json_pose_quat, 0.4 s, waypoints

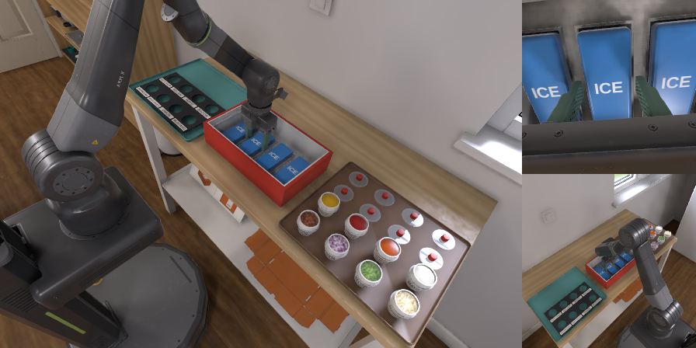R 549 -85 43, 0 0 -100, 0 -100 0, 64. Base. Camera 55 -548 689, 48 42 -77, 72 -69 7
{"arm": {"position": [0.549, -0.085, 0.043], "rotation": [0.000, 1.000, 0.000, -0.002], "gripper": 0.064}, "base": [0.000, 0.000, 0.000]}

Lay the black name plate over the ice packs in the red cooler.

{"arm": {"position": [0.544, -0.050, 0.106], "rotation": [0.000, 0.995, 0.098, -0.002], "gripper": 0.097}}
